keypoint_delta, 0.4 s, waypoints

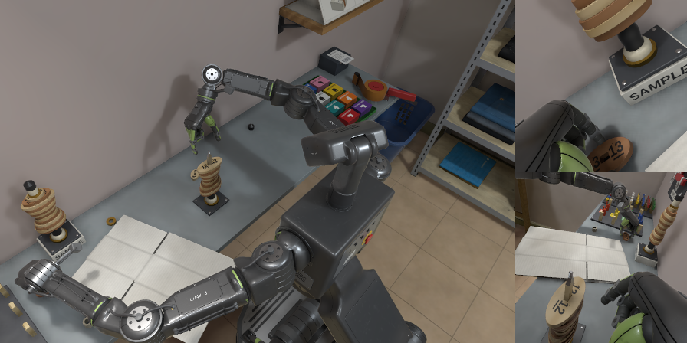R -115 905 922, 26 93 -27, -72 0 -70, 57, tips 15 -4 124, 15 92 126, 6 44 74, -10 40 66, -21 39 60. L -543 1095 514, -1 100 0, 84 1 -55, 19, tips 15 -23 124, 15 -71 125, 6 -45 63, -10 -42 56, -22 -42 51. Base. Camera 1123, 4 74 67, 100 -6 0

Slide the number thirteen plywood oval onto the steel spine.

R517544517461500444473501517t500519500i500484499m500500499r500500499l500500500 L560443546486500509512501493t501490498i501510498m500500500r500500500l500500500 B500500500
